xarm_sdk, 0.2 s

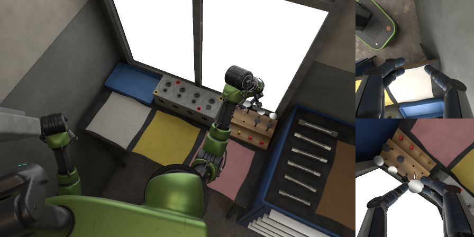R 520 -519 219, 0 0 -100, -25 97 0, 25, tips 0 -21 145, 12 20 146, -12 22 146. L 468 268 164, 0 0 -100, 76 64 0, 40, tips 0 29 146, 12 -28 147, -12 -28 147. Base. Camera -28 -263 1247, 44 4 -90, -6 -100 -7
right.set_servo_cartesian([520.0, -519.4, 219.5, -179.8, -0.1, -165.6])
right.set_gripper_position(166)
right.move_thumb(0.0, -21.0, 144.5)
right.move_index(11.5, 19.7, 146.4)
right.move_middle(-11.5, 21.9, 146.3)
left.set_servo_cartesian([468.4, 267.6, 164.0, 180.0, 0.0, 130.2])
left.set_gripper_position(270)
left.move_thumb(0.0, 29.1, 145.6)
left.move_index(11.5, -28.0, 146.6)
left.move_middle(-11.5, -28.0, 146.6)
base.move(0.0, 0.0, 0.0)

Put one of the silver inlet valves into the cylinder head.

right.set_servo_cartesian([544.3, -481.7, 225.4, -180.2, 0.2, -165.6])
right.set_gripper_position(65)
right.move_thumb(0.0, -7.6, 139.7)
right.move_index(11.5, 8.1, 142.9)
right.move_middle(-11.5, 10.5, 142.9)
left.set_servo_cartesian([468.5, 267.9, 163.9, 180.0, 0.0, 130.2])
left.set_gripper_position(269)
left.move_thumb(0.0, 28.9, 145.9)
left.move_index(11.5, -27.8, 146.9)
left.move_middle(-11.5, -27.8, 146.9)
base.move(-0.1, -0.2, 0.0)
